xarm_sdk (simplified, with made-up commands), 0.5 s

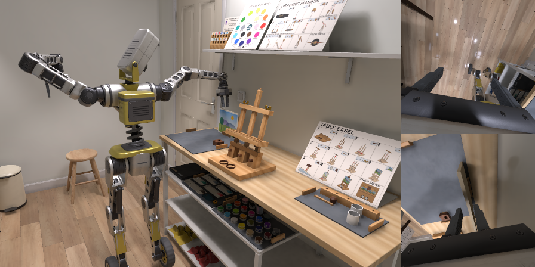R 86 -738 228, -26 2 -97, -5 -100 -1, 27. L 382 314 329, 0 0 -100, 0 -100 0, 110. Base. Camera -1473 523 612, 79 -53 -29, -55 -83 3
right.set_servo_cartesian([86.4, -737.8, 227.7, -179.7, 15.1, -2.7])
right.set_gripper_position(209)
left.set_servo_cartesian([381.8, 314.2, 329.1, 180.0, -0.1, 0.1])
left.set_gripper_position(850)
base.move(0.0, 0.0, 0.0)

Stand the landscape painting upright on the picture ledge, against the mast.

right.set_servo_cartesian([85.0, -738.4, 210.6, -180.0, 14.9, -2.7])
left.set_servo_cartesian([381.8, 314.6, 329.3, 180.0, -0.1, 0.1])
